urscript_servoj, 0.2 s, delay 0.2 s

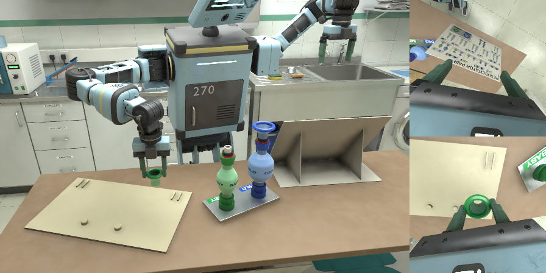R joints 105 59 -101 103 91 -83 57, 453 -334 169, 0 0 -100, 23 97 0, 54. L joints 8 130 22 105 133 -94 25, 340 391 461, 0 0 -100, 0 100 0, 110. Torso joints 504. Base. Camera 1298 -424 700, -86 27 -43, 30 95 -1
servoj([1.8349, 1.0316, -1.7573, 1.7969, 1.5851, -1.4444, 0.9910]) # right
rq_move(130) # right
servoj([0.1368, 2.2607, 0.3875, 1.8252, 2.3151, -1.6488, 0.4425]) # left
rq_move(0) # left
set_torso([0.504])
set_base([0.000, 0.000, 0.0000])

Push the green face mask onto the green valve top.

servoj([1.9332, 0.8068, -1.7164, 1.7409, 1.6933, -1.5317, 1.1521]) # right
rq_move(153) # right
servoj([0.1342, 2.2604, 0.3870, 1.8256, 2.3150, -1.6473, 0.4424]) # left
set_base([0.000, 0.000, -0.0001])
